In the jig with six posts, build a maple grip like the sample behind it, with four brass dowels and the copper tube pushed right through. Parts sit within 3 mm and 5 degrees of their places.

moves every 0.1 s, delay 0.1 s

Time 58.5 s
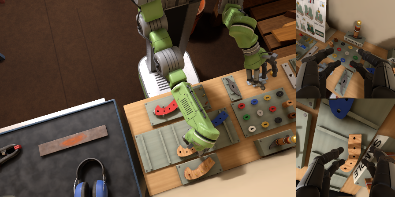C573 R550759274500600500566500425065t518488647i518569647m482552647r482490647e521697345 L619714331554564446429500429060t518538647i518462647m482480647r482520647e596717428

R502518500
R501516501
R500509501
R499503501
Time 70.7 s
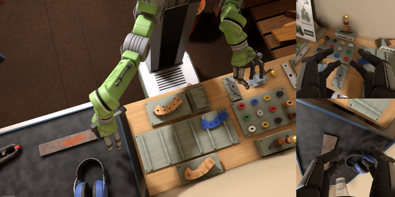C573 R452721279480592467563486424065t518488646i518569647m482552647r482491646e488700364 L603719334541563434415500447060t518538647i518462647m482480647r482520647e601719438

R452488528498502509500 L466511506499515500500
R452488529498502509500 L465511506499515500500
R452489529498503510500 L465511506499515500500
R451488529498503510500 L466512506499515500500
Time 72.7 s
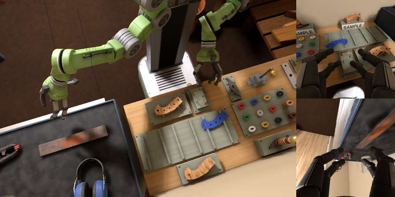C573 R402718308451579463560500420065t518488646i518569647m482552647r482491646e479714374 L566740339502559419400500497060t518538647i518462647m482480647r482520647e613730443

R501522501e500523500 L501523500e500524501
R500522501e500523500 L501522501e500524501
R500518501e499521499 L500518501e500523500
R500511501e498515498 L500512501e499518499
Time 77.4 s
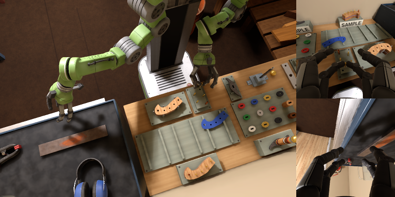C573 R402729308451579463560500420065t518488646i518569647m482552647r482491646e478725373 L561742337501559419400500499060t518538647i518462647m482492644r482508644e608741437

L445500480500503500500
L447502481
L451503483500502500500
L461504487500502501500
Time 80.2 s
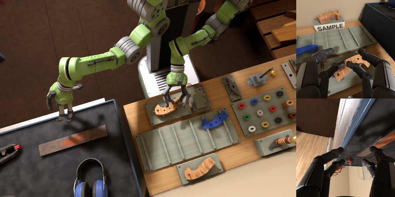C573 R402730308451579463560500420065t518488646i518569647m482552647r482491646e478725373 L531748317497558419400499503060t518538647i518462647m482492644r482508644e586743415

hold
hold
hold
Lm500489499r500511499
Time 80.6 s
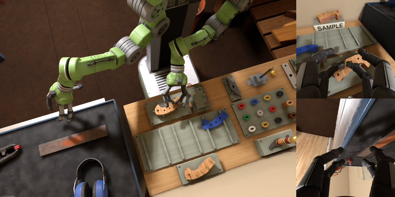C573 R402730308451579463560500420065t518488646i518569647m482552647r482491646e478725373 L531749317497558419400499503060t518538647i518462647m482492644r482508644e586743415

Lm500491498r500509498
Lm500490498r500510498
Lm500491501r500509501
Lm500496504r500504504
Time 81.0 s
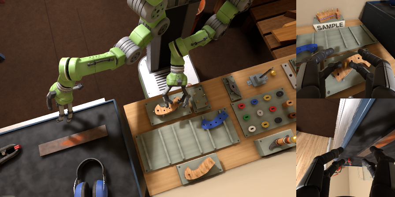C573 R402730307451579463560500420065t518488646i518569647m482552647r482491646e478725373 L531750317497559419400499503060t518538647i518462647m482481642r482519642e586744415

Lm500499504r500501504
hold
Lm500502501r500498501
Lm500501501r500499501
hold
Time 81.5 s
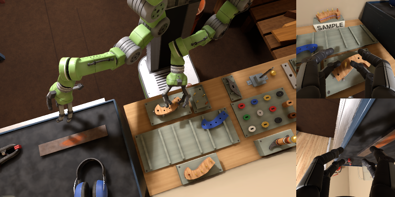C573 R402730308451579463560500420065t518488646i518569647m482552647r482491646e478725373 L531750317497559419400499503060t518538647i518462647m482480646r482520646e586744415

hold
L501496490493499500500
L501494477485498499500
L502495464481497499500
L502497457480497499500
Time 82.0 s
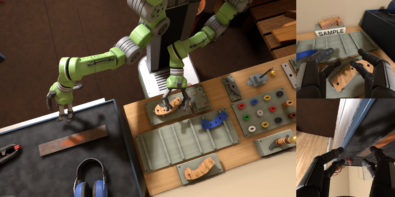C573 R402730308451579463560500420065t518488646i518569647m482552647r482491646e478725373 L531748308500545411400500500060t518538647i518462647m482480647r482520647e585745414

L503498453480497499500
L505497453480497499500
L506494455481497499500
L506490459480498499500
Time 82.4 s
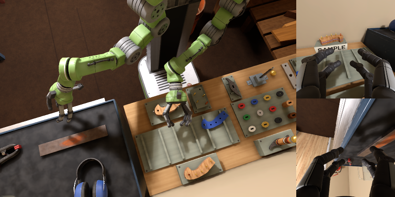C573 R402730307451579463560500420065t518488646i518569647m482552647r482491646e479725373 L533746289505520402400501495060t518538647i518462647m482480647r482520647e580747407

L506486468480498499500
L506485479482498499500
L504491490488498500500
L502501497
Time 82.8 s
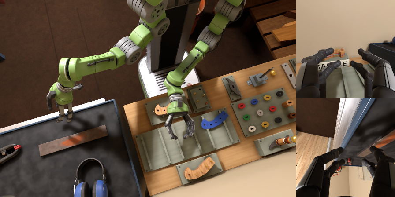C573 R402730307451579463560500420065t518488646i518569647m482552647r482491646e479725374 L535741278508497400400500492060t518538647i518462647m482480647r482520647e578748401

L501506501
L501507501
L502509501
L502510500
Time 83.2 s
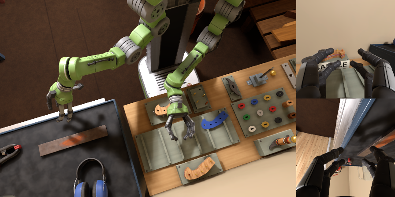C573 R402730308451579463560500420065t518488646i518569647m482552647r482491646e479725374 L535742278508498400400500492060t518538647i518462647m482480647r482520647e577748401

L503512501
L503513501496500499500
L503513502
L503513502
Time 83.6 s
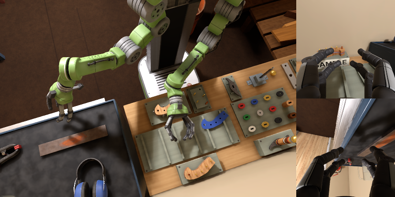C573 R402730308451579463560500420065t518488646i518569647m482552647r482491646e479725373 L534745278507501400400500493060t518538647i518462647m482480647r482520647e577748401

L504511502
hold
hold
L504509501
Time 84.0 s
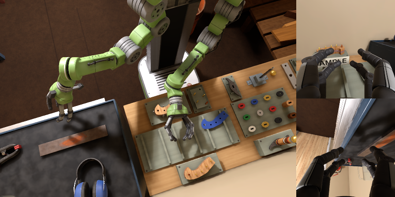C573 R402730308451579463560500420065t518488646i518569647m482552647r482491646e479725373 L534746278507501400400500493060t518538647i518462647m482480647r482520647e578748401

L505512501
L505515502
L504516502
L504516502
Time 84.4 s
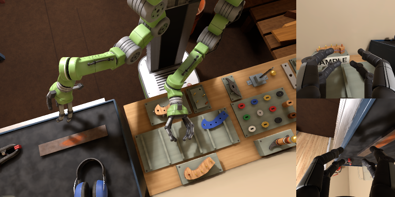C573 R402730308451579463560500420065t518488646i518569647m482552647r482491646e479725373 L534748278507501400400500493060t518538647i518462647m482480647r482520647e578748401

L504516502
hold
hold
hold
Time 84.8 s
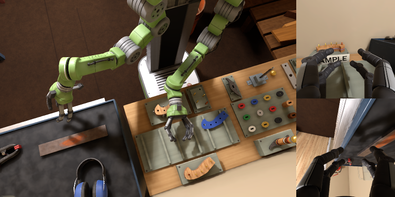C573 R402730308451579463560500420065t518488646i518569647m482552647r482491646e479725373 L534750278507501400400500493060t518538647i518462647m482480647r482520647e578748401

L504498502496499499500
L505488504499500500500
L510481519502501500500
L516487537509501500500
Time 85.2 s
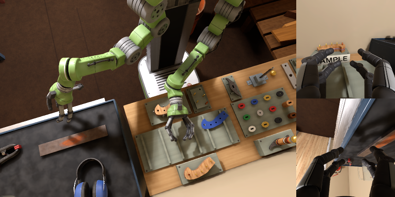C573 R402730307451579463560500420065t518488646i518569647m482552647r482491646e478726373 L535748278507503400400500493060t518538647i518462647m482480647r482520647e578748401

L520494549513501501500
L520496551515501501500
L521498551516501501500
L520498550516501501500
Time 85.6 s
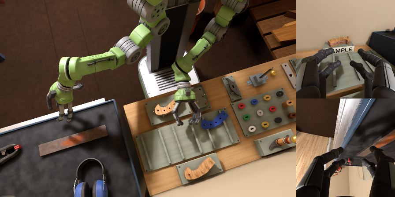C573 R402729308451579463560500420065t518488646i518569647m482552647r482491646e479725374 L544746297506522403400501494060t518538647i518462647m482480647r482520647e587749414

L520499550517501501500
L520498550517501501500
L520499551517502501500
L519501549517502501500
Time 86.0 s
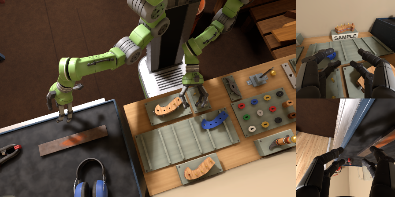C573 R402730307451579463560500420065t518488646i518569647m482552647r482491646e478725373 L553746320503547412400500497060t518538647i518462647m482480647r482520647e600745429

L514512538514501501500
L509522525509500501500
L504526512505500500500
L502521504
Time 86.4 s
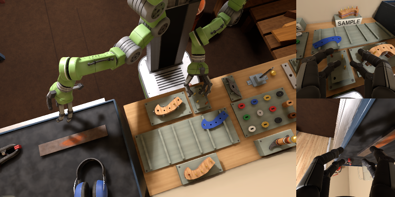C573 R402730308451579463560500420065t518488646i518569647m482552647r482491646e478725373 L558753331502558418400500497060t518538647i518462647m482480647r482520647e605743434

L500512501
hold
hold
L501500501
L501500501m500508500r500492500
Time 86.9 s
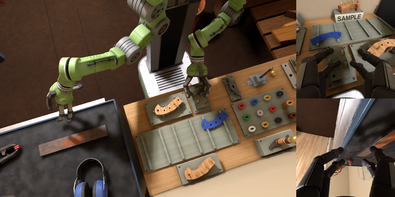C573 R402730308451579463560500420065t518488646i518569647m482552647r482491646e478725373 L557757331502559419400500498060t518538647i518462647m482480647r482520647e607743436

Lm500515498r500485498
hold
hold
Lm500508497r500492497
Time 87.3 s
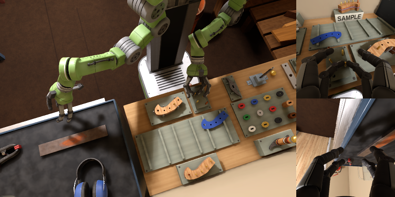C573 R402730308451579463560500420065t518488646i518569647m482552647r482491646e478725373 L558757331502559419400500498060t518538647i518462647m482491646r482509646e607743436

Lm500512495r500488495
Lm500516493r500484493
Lm500519491r500481491
Lm500520489r500480489
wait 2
Lm500513492r500487492
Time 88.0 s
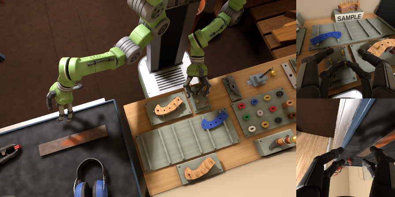C573 R402730308451579463560500420065t518488646i518569647m482552647r482491646e478725373 L558757331502559419400500498060t518538647i518462647m482492646r482508646e607743436

Lr500486492
hold
Lr500487493
hold
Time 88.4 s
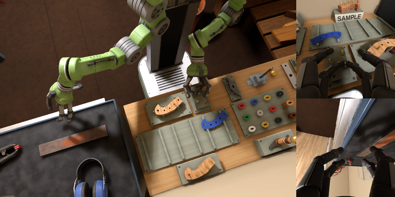C573 R402730308451579463560500420065t518488646i518569647m482552647r482491646e478725373 L557757331502559419400500498060t518538647i518462647m482491645r482508645e607743436

hold
hold
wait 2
L501490501
L501479501
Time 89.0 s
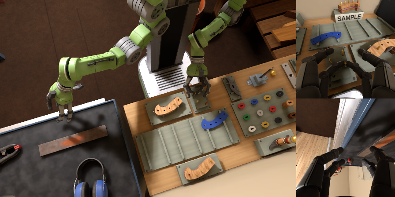C573 R402730308451579463560500420065t518488646i518569647m482552647r482491646e478725373 L558756331502559419400500498060t518538647i518462647m482492644r482508644e606743436

L499467501
L495461499
L480472493
L467488488
